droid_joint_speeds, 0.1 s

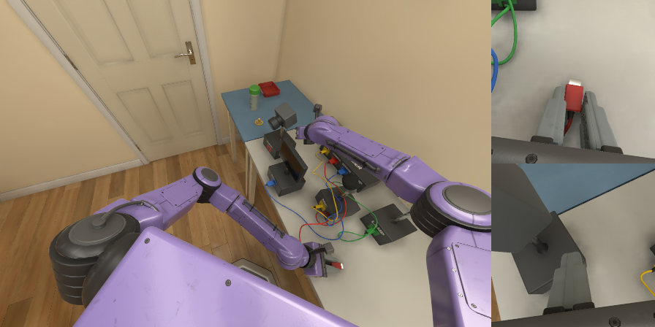R joints 90 12 73 62 -98 -44 -128, 720 11 173, 62 29 -73, 43 -90 0, 0. L joints 55 6 68 97 -13 35 61, 288 -235 21, 21 -83 -52, -96 -27 5, 21. Torso joints 823. Base. Camera 118 28 710, 54 22 -81, 38 -92 0

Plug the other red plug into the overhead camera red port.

[0.00, 0.00, 0.00, 0.00, 0.00, 0.00, 0.00, 1.00, 0.01, -0.01, 0.00, 0.03, 0.00, 0.04, -0.01, 1.00, 0.000, 0.000, 0.000, 0.00]
